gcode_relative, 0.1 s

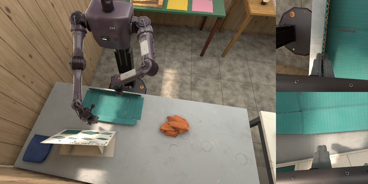R 636 -83 62, 0 0 -100, -2 100 0, 0. L 330 74 42, -17 -1 -99, 99 1 -17, 2. Base. Camera 924 356 1231, -46 -10 -88, -17 99 -3

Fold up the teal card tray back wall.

T1 G91 G1 X-0.8 Y-0.1 Z0.6 A0.0 B0.0 C0.0 S0.5
T2 G91 G1 X0.0 Y0.0 Z0.0 A0.0 B0.0 C0.0 S2.4
